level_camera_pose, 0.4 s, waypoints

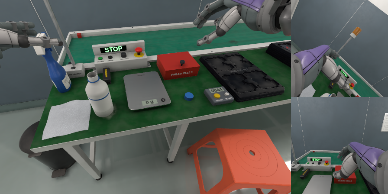R 148 148 380, -57 74 35, 8 -38 92, 49, tips 15 15 125, 23 79 125, 6 79 125, -10 40 66. L -233 129 313, 56 26 79, 81 4 -59, 96, tips 15 10 123, 21 -103 125, 4 -104 125, -13 -105 122. Camera 428, 0 73 69, 100 0 0
R537537345443574535508462592049t500500500i500500500m500500500r500500500 L442532328556526579581504441096t500500500i500500500m500500500r500500500

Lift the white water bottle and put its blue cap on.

R542563347468594514473477594050 L444555324562537569574502433096i500499500r500501500
